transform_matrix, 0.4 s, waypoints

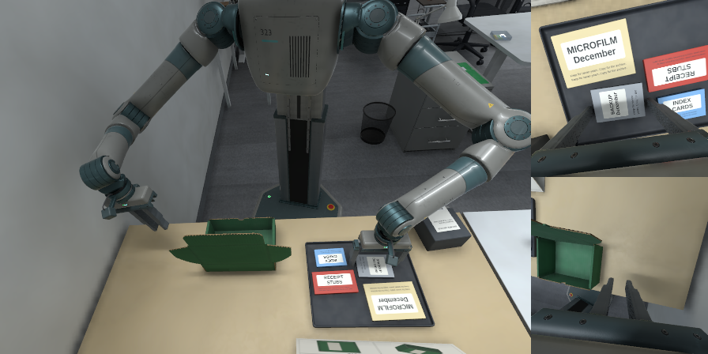R 604 -317 178, -5 20 -98, 24 -95 -20, 28. L 490 359 18, 0 0 -100, 23 -97 0, 126. Base. Camera 924 197 883, -62 -25 -74, -28 96 -9
right matrix: 0.969 0.241 -0.047 0.604 0.246 -0.949 0.198 -0.317 0.003 -0.204 -0.979 0.178; gripper: 0.028
left matrix: 0.973 0.231 0.001 0.490 0.231 -0.973 -0.002 0.359 0.001 0.002 -1.000 0.018; gripper: 0.126
base: 0.000 0.000 0.000

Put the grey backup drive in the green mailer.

right matrix: 0.969 0.241 -0.045 0.604 0.245 -0.950 0.192 -0.317 0.003 -0.197 -0.980 0.179
left matrix: 0.973 0.229 0.013 0.490 0.229 -0.973 -0.003 0.359 0.012 0.005 -1.000 0.018; gripper: 0.099
